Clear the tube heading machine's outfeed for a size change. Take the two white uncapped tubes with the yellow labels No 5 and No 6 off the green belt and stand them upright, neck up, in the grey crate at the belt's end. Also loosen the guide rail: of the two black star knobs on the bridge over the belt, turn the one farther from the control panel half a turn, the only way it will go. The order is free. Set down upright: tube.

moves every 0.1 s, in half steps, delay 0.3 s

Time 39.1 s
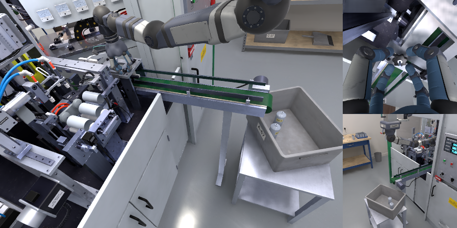C548 R422626444500600500553500585038t500474647i527500646m500528647r473500646e476573407

R498500499500492500500t500503499i495500498m500491497r507501498
R498500499500484500500t500508496i486500493m500480492r517500493
R500500500500470500500t500511494i482499490m500476490r522500490
R498500499500438500500t500512494i481499490m501476489r522502490
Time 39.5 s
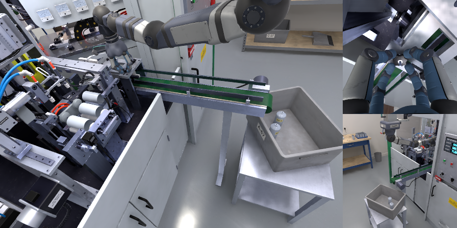C548 R422626444500600500551500586030t500480647i520500647m500526648r475500647e476573406

R498500499500406500500t500513493i479498488m502474487r524504488
R500500497500392500500t500514492i478496487m504473486r527507486
R501498498500390500500t500515491i478491487m506474486r528511485
R500498500500388500500i479489488m508474486r528512485
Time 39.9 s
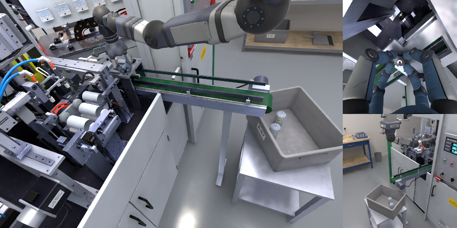C548 R422626444500600500527500596026t500482646i518503646m497523647r476495647e476573407

R499498502500388500500t500515492i480488488r528513485
R499498502500388500500
R499498502499388502500i479489488r528514485
R496498502499390502500
